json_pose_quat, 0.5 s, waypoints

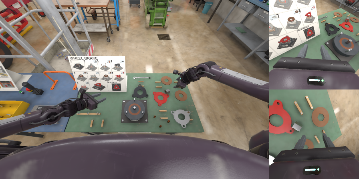R 574 -340 98, 39 4 -92, 85 -40 34, 60. L 431 228 137, 64 -50 -59, -62 -79 0, 46. Base. Head 0 57. Camera 125 0 708, 54 0 -84, 0 -100 0
{"right": {"position": [0.574, -0.340, 0.098], "rotation": [0.093, 0.819, 0.538, 0.174], "gripper": 0.060}, "left": {"position": [0.431, 0.228, 0.137], "rotation": [0.149, 0.842, -0.291, 0.430], "gripper": 0.046}, "base": [0.000, 0.000, 0.000], "head": [-0.001, 0.999]}

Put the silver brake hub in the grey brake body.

{"right": {"position": [0.549, -0.290, 0.080], "rotation": [0.145, 0.671, 0.728, 0.006]}, "left": {"position": [0.430, 0.228, 0.137]}}
